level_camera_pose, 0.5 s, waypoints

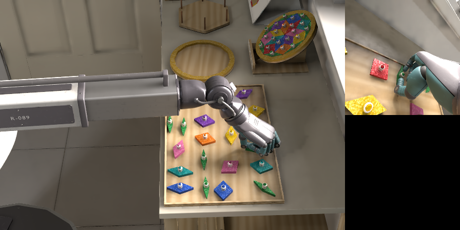R 182 1144 1068, 0 100 0, 96 0 -28, 8, tips 17 29 104, 18 66 105, 7 36 87, -9 31 78, -18 32 70. Camera 1154, -3 68 73, 100 4 0
R546786517500600500596500472008t500500500i500500500m500500500r500500500l500500500

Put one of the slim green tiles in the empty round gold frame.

R546786517500600500596500472000t500505500i501494500l501500500
